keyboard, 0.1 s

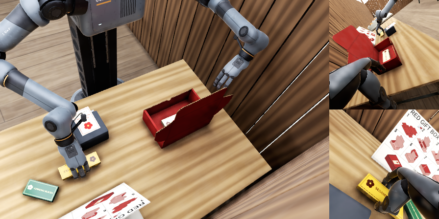R -174 1021 357, 0 100 -1, 53 0 -85, 45, tips 17 13 124, 26 74 125, 6 74 125, -15 74 121. L 406 919 755, 0 100 1, 69 -1 73, 87, tips 17 5 124, 28 -98 125, 6 -99 124, -17 -99 121. Base. Camera 1055, 12 84 52, 99 -14 0

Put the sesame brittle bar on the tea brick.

R> r18 x15
